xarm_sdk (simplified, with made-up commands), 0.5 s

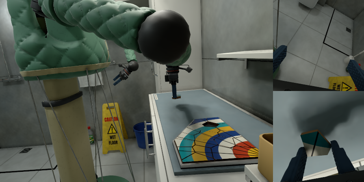R 541 15 82, 0 1 -100, -2 -100 -1, 44. L 64 433 122, -82 -14 -55, -29 94 20, 110. Camera 515 -878 305, -20 96 -20, 98 18 -11
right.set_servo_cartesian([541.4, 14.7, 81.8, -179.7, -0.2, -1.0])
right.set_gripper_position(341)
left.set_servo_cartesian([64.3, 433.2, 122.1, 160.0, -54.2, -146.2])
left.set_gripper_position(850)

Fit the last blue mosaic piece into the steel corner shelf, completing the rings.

right.set_servo_cartesian([595.1, -124.5, 81.6, -180.1, -0.2, -22.1])
right.set_gripper_position(276)
left.set_servo_cartesian([64.2, 432.5, 122.4, 160.0, -54.2, -146.2])
